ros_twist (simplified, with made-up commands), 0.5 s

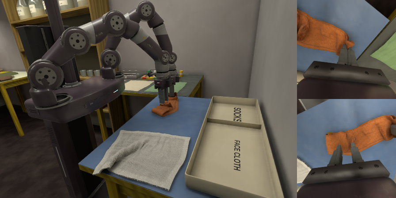R 345 222 859, 0 0 -100, 14 99 0, 30. L 339 374 836, 0 0 -100, -29 96 0, 4. Base. Camera 657 -560 1188, -43 83 -35, 90 43 -9

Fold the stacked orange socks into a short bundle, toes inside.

right_twist: {linear: {x: -0.023, y: -0.213, z: 0.066}, angular: {x: 0.02, y: 0.01, z: 0.92}}
right_gripper: {position: 0.030}
left_twist: {linear: {x: 0.001, y: -0.088, z: 0.072}, angular: {x: 0.01, y: 0.00, z: -0.20}}
left_gripper: {position: 0.000}
cmd_vel: {linear: {x: 0.000, y: 0.000}, angular: {z: 0.000}}
